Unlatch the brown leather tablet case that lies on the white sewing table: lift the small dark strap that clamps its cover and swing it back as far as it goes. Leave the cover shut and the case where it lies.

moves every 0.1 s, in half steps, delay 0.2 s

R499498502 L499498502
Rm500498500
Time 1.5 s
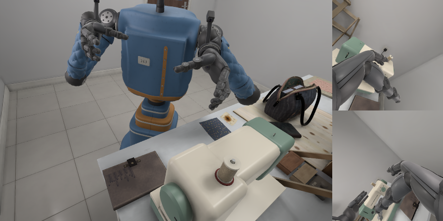C537 R463537380587510452452504413096t517487622i529606624m506607625r482607621e400601439 L523544339430522432429481568096t517513622i529394624m506393625r482393621e593581398

Rm500481499r501490501
Rm500456486r504458495
Ri500499500m500446464r505437468
Rm500460458r503450449
Rm500483470r501479455
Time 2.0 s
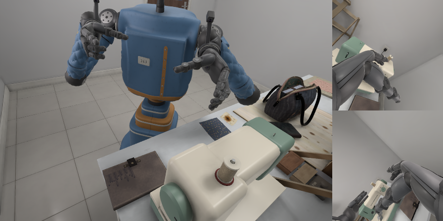C537 R463537380587510452452504413079t517487622i529605624m506561608r486561613e400601439 L523544339430522432429481568096t517513622i529394624m506393625r482393621e593581398

hold
Rm500499494r500500493
Ri500499501m500500496r500500498 Lr500501500
R503504497499498504500t500506502i499489502 L496504500498502495500t500496501i500504501m500505500r500505500
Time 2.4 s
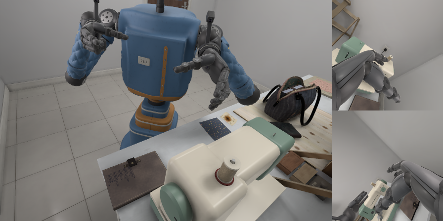C537 R463537380587510452452504413071t517487622i529605624m506544578r487540568e400601439 L523544339430522432429481568096t517513622i529394624m506393625r482393621e593581398

R508516486498498510500t500511502i498484502 L486514497496508488500
R511532476495496518500t500512501i499487500 L479528492493512480500t500496501i500505501m500505500r500505500
R514542469493494523500t500512500i499491499 L476540491491516473500t500493501i499506500m500505500r500505500
R515548467494492526500t500510500i499490500 L472544489490518470500t500493501m500505500r500505500
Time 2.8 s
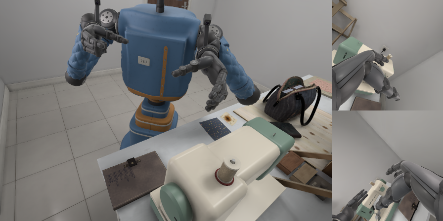C537 R464541376587516454453499412053t517497624i527590625m506544575r487540567e399602441 L520548338429527435431489572094t517509623i529399625m506398625r482398621e595582399

R517550468494492526500t500511500i499488500 L474546490490520470500t500494500i500504500m500505500r500505500
R515554472494492526500t500512500i499488500 L474548490490520470500t500496500i500505500m500505500r500505500e517500511
R514554473494494528500t500510500i500495500 L476548491490518470500t500496500i499505500m500505500r500505500e516498508
R513554473494494528500t500509500i500496500 L478548491490518470500t500496500i500505500m500505500r500505500e511498506
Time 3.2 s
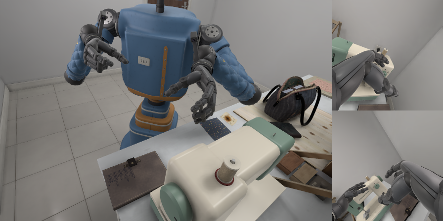C537 R468554369585531458460486409033t517511624i526576625m506544575r487540567e396602443 L514559335427539443442509581079t517501624i528406625m506405625r483405621e598583402

R513554473494492526500t500496500 L477548493490518470500t500496500i500505500m500505500r500505500
R513554473494492526500t500507499i499486497m500500498r500500498 L478550491490518470500t500496500i500505500m500505500r500505500
R514554475494494526500t500502500i500499500m500500499r500500499 L477550493490520470500t500496500i500505500m500505500r500505500
R513554477494494526500t500505500 L479550494491520469500t499496500i500505500m500505500r500505500
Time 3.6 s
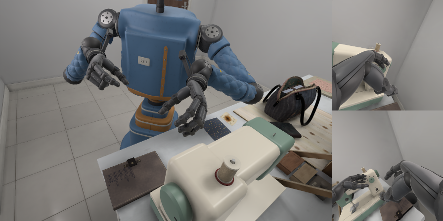C537 R471567363580545461469475408024t517516624i526569624m506544575r487540567e395602444 L509570333430551450457527586068t517496624i527412625m506411625r484411621e600583403

R513556477494492526500m500500501r500500501e493490495 L479550494491518469500t499496500i500505500m500505500r500505500
R511556476494492528500 L479548494490518470500t500496500i500505500m500505500r500505500
R510556478494494528500 L479550494490518470500t500496500i500505500m500505500r500505500e496494494
R512556479494494526500 L479550492490518470500t500496500i500505500m500505500r500505500e493492491
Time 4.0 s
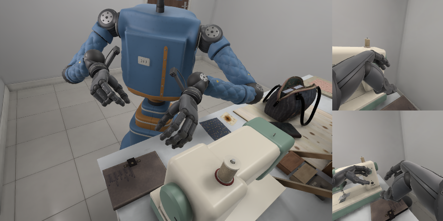C537 R473580357571559462480465408021t517521624i526572625m506544575r487540567e394600444 L505583331437563455478541589057t517491624i527419625m506417625r484418621e600583403

R514558480494492526500 L481550493490518470500t500496500i500505500m500505500r500505500
R512558481494492526500 L481552495490520470500t500496500i500505500m500505500r500505500
R512558481494494526500 L480550497490520470500t500496500i500505500m500505500r500505500
R512558481494494526500 L482552497490518470500t500496500i500505500m500505500r500505500
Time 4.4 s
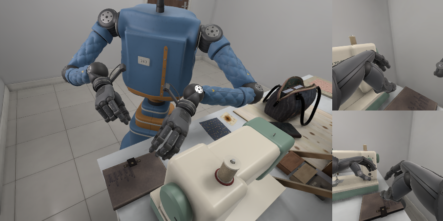C537 R476594352561571463493459409021t517521624i526572625m506544575r487540567e395600442 L501595329446574458501550587046t517486624i526425625m506424625r485424621e598582401

R513558483494492526500 L482552495490518470500t500496500i500505500m500505500r500505500
R510558485494492528500 L482552495490518470500t500495500i500505500m500505500r500505500
R510560485494494528500 L482552497490518470500t500495500i500505500m500505500r500505500e480490484
R509556486493494523500 L485550499490518470500t500495500i500505500m500505500r500505500
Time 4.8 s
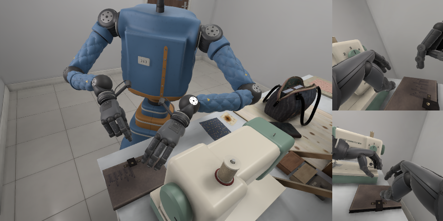C537 R478608348547580463507455411021t517521624i526572625m506544575r487540567e398600440 L497607328458581459525553581034t517481624i525431625m506430625r485430621e595582399

R508550490494494521500e511498487 L488542498490516475500t500494500i500505500m500505500r500505500
R505540493495494518500 L491534501493512480500t500494500i500505500m500505500r500505500
R504528495498496512500 L494524500495508485500t500494500i500505500m500505500r500505500
R503514499499498508500 L496512500497504490500t500494500i499505500m500505500r500505500
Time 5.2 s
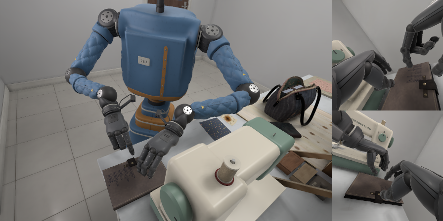C537 R479619345536585461518453414021t517521624i526572625m506544575r487540567e400600438 L495618327470586458544552573021t517475624i525438625m506436625r486437621e592581397

Lt500494500i499505500m500505500r500505500
R501496503 Lt500494500i499506500m500505500r500505500
R501496503 Lt500494500i499506500m500505500r500505500
Lt500494500i500505500m500505500r500505500
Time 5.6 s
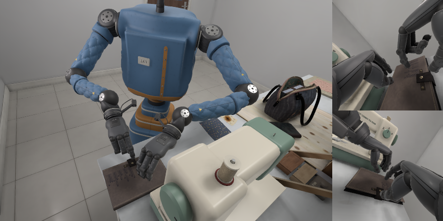C537 R479622345533586461521453414021t517521624i526572625m506544575r487540567e401600437 L494620327473586458548550572008t517468624i524444625m506443625r487443621e591581396

Lt500494500m500505500r500504500
Lt500494500
R499494504 L500496504t500493498i500504498m500502499
L500494504t501486495i499508497m500504498
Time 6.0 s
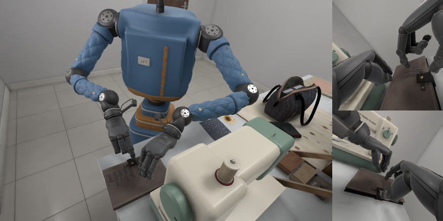C537 R480622345533586461521453414021t517521624i526572625m506544575r487540567e401600437 L494620327473586458548550572000t517461624i524448625m506449625r487448621e591581396

Lt502486495i499508497
Lt502488496
Lt501497499i500503499m500501500
Lt500499499i500501499m500501500
Lt500499499m500501500
Li500502499
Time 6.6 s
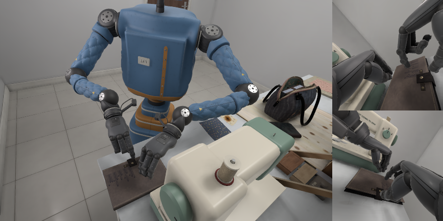C537 R479621345533586461521453414021t517521624i526572625m506544575r487540567e401600437 L494619327473586458547550572000t516459623i524448625m506449625r487448621e591581396

R502500501504500501500 L499500502t501497499
R503506499512500507500 L499508502500502500500
R501514496520500510500 L498518499
R502518494525500514500 L498526499
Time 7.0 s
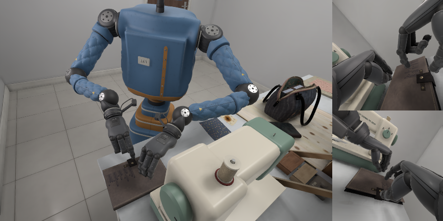C537 R480622345532587463521455413021t517521624i526572625m506544575r487540567e401599435 L494620327473586458548550572000t516460623i524448625m506450625r487448621e591581396

R502518494525502514500 L500528500t501496499i500503499
R504516495521500512500 L499526502
R501516498516500508500 L499524502
R500510500 L499520502
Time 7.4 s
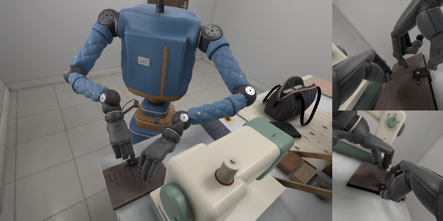C537 R480627343522596481524475406021t517521624i526572625m506544575r487540567e405593429 L494626326472586458548550572000t517459623i524448625m506450625r487448621e589585397

R499506502t500506500i500495500 L499514502
R499504502 L499516502502500501500t502488496i499508497m500504498
R500504500t500506500i500494500 L500518500t504476488i499516492m500508495
R500502500t500505500i500494500 L500516500t506468481i498522489m500511494
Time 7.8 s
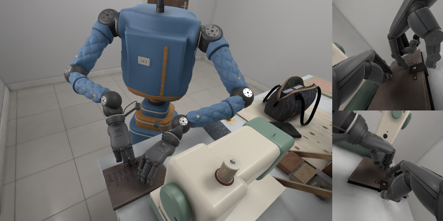C537 R480629344521597484525479405017t517524624i526569625m506544575r487540567e406593428 L494628326472586458548551571000t516457623i524447625m506449625r487448621e589586398

R499500502t500499500i500494500 Lt505470482
R499500502t501510497i499489496m500500499r500500499 Lt504477486i498519491m500509495r500502500
R499502502t502524492i498476490m500500497r500500497 Lt504482490i498519492m500508496r500504500
Rt504536484i497465481 Lt503486493i499516494m500506497
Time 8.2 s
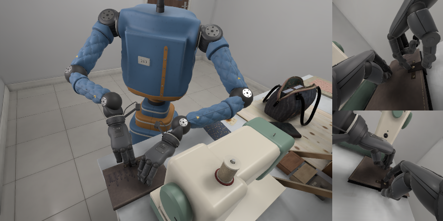C537 R480629343521596484525479405012t517527624i525565626m506544575r487540567e406593428 L494629326471586458548551572000t516453621i524448625m506450624r487449621e589587398

Rt505536484i497464481m500500497r500500497 Lt502491496i499513495m500505498
Rt505536484i497462480m500500497r500500497 Lt502494498i499510496m500503498r500499500
R497500501m500500497r500500497 Lt502493498i499508496r500496500
Rm500500497r500500497 Lt503491498i499510496m500504498
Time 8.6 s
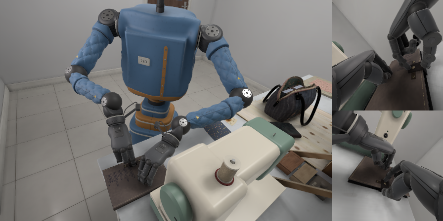C537 R480630343521596483524478405009t516529623i525566625m506544571r487540563e406593428 L494629326471586458548551572000t516454621i524448625m506449625r487452621e588587398

R497500501500500500500i497462479m500500497r500500497 Lt503490497m500505498r500498500
R497500503494500498500 Lt503489496i499512495
R496500505489500496500m500500497r500501498 Lt503489495m500506497
R495498507486498492500
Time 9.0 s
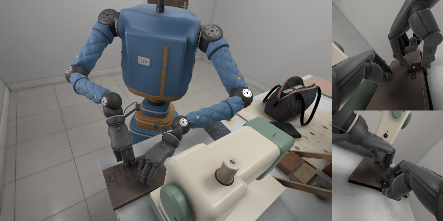C537 R480630344522596481524476406009t516530623i525566626m506544567r487540559e406594429 L494629326471586458548551572000t516453621i524446626m506448625r487449621e589587398

R495498509484498492500 Lt502488494i499513495
R495496509480500490500t506532486m500501498r500501499 Lt501494497i499510497m500504498
R494494511479500488500t505530487 Lt501497498i499508497
R494492511475498486500 Lt501501500i499509497m500503499r500504500
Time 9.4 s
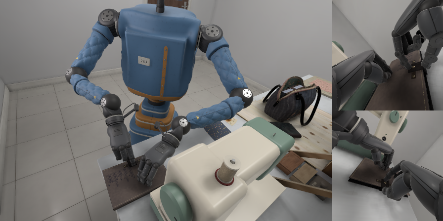C537 R480630344526592473523466409007t516533621i525568626m506544565r487541558e404599435 L494629326471586458548551572000t516452621i524446625m506448625r487449621e589587398

R495496509473500486500t505532486r500501499 Lt501500501i499506498r500500499
R496494509472500485500 Lt501498500i499507498r500499500
R496494511476500489500t503521493i498474490 Lt502496500i499508497m500504498
R495494513t501504499i500496499r500499501 Lt502495499i499509496
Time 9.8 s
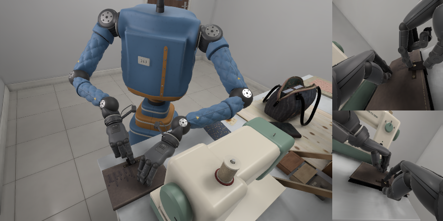C537 R479630346537581455517446417008t516532622i525567626m506545563r486543556e403608445 L494629326471586458548551572000t516453621i524446626m506448625r487449621e588587398

R494494515500498500500t500500499i500501500 Lt502495498i499510496
R492494516506498502500t500499499i500502500e478484496 Lt502494498
R491496518507500503500t500497500i500502500e477482493 Lt501496498i499510497
R491498518509500505500t500496501i500502500e479484492 Lt501493497i499511496
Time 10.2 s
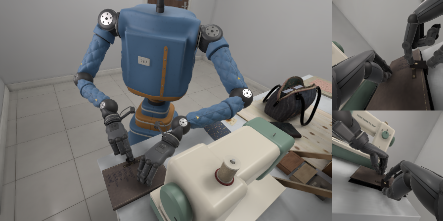C537 R477629348538579452517443420010t516532622i526570626m506545563r487542557e402609448 L494629326471586458548551572000t516453621i524446626m506448625r487449621e588587399

R492496516509500505500i500501499 Lt501493496m500505497
R492496516509500505500 Lt502491496i499512495
R492496516509500504500i500497499 Lt502494498i499513496m500505498r500504500
R492498516511500504500 Lt501499500i499510497m500504499
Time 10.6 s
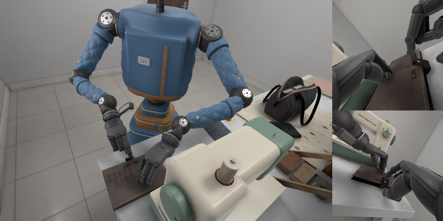C537 R476628351536582456518448417016t516528622i526575626m506545563r487542557e398606447 L494629326471586458548551572000t516453620i524446626m506448625r487449621e588587398

R492500514509500505500i500496500 Lt501501501i499509497m500503499
R496502511507500505500i499495500 Lt501499500i499507497r500497500
Lt502497500m500503498
R499504502504500501500i500496500 Li499507497
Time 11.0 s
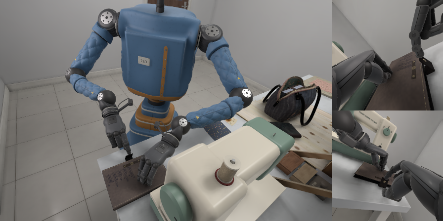C537 R474627354533586461520453414016t516528623i526575626m506545563r487542557e395604447 L494629326471586458548551572000t516454621i524447626m506448625r487452621e588587398

hold
Ri500497500 Lt502498499i500506497
hold
R502504501i500499500 Lt501499500i500505498
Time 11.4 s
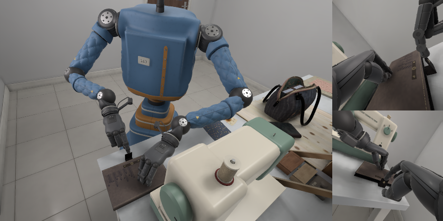C537 R473627355533587462520454413014t516528623i526571626m506545563r487542557e395603446 L494629326471586458548551572000t516454622i524447625m506448625r487448621e588587398

Lt501503501i500503499m500501500
Lt500503501i500502499
Lt501494497i499508497m500504498
Ri500500499 Lt501491495i499510496m500505497
Ri500501500 Lt502490494i499510495m500505497
R502502501 Lt501494496i500506497m500503498
R501490503 L504508501t500507501i501494502m500492502r499490502
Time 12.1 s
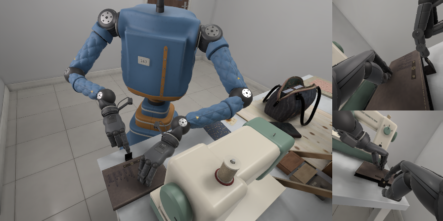C537 R474628355533587462520454413014t516528623i526572625m506545563r487542557e395603446 L493629326471586458548551572000t515454620i524449625m506448625r487448621e588587398

R501476503 L506504502t498531505i503472503m500469504r498473504
R500454504m500500501r500500501 L505488504t498553503i504453500m500457502r496455500
R496440511t501496500m500499505r500499505 L503470508t497555502m500461498e506476489
R489430524t501490501i501505499m500498507r500499505 L501452520t500553497i502475496e513466488
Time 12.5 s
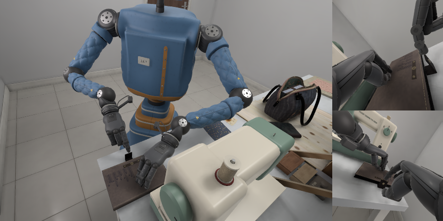C537 R473623355532587463520455413015t516528623i526572626m506545564r487542558e394602445 L493627326471586458548551571028t516466622i526424629m506420629r485421625e589586398

R482426536t501485501i501510499m500499508r500499506 L499432530t503544492i501487497m500490498r499491498e517464489
R476426546t500482501i501514500m500500506r500500505 L495412541t504526491m500497499e517462489
R474430552t500481500i501516500 L492408550t501499500e515462489
R473444554t500482500i501516500m500500502r500500502 L491424552t499488504e508470490
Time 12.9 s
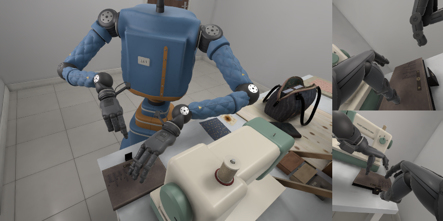C537 R470608362532587462520455413034t517513624i527582625m506544573r487540565e387596446 L493613331471586458548550572096t517522618i529399625m506398625r483399622e592578396

R474456550 L491442546t499487505e503480493
R481468538t500494500 L494462532i500501500e500488496
R488480525 L496478522t500497501e499492497
R494490515 L499488513t500498501m500501499
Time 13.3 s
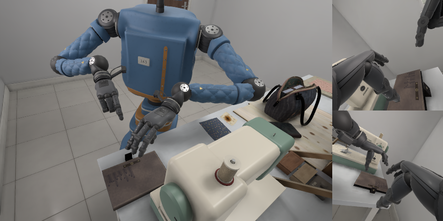C537 R464598372532587462520455413059t516495624i528598625m506544574r487540567e379591450 L491601341472586458548550572096t516511622i529398625m506397625r482398621e594573394

hold
hold
hold
hold
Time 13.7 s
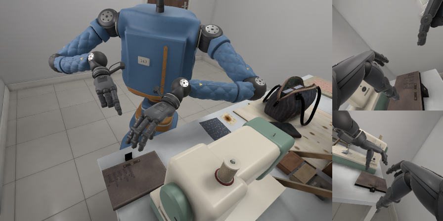C537 R463597374532587463520455413060t516495624i528598625m506544574r487540567e378591451 L491599342472586459548550572094t516509623i529398625m506399624r482398621e594573394

hold
hold
L499498502
hold
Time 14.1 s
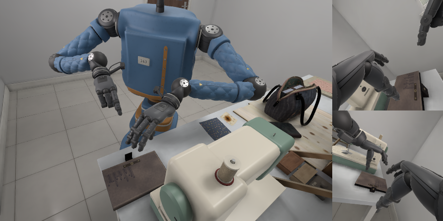C537 R463597374532587463520455413060t516495624i528598625m506544574r487540567e378591451 L491599342472586459548550572094t517509623i529398625m506398624r482398621e594573394

hold
hold
hold
hold
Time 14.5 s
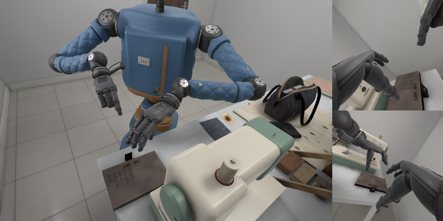C537 R463597374532587463520455413060t516495624i528598625m506544574r487540567e378591451 L491600342472586459548550572094t516509623i529398625m506398624r482398621e594573394

done
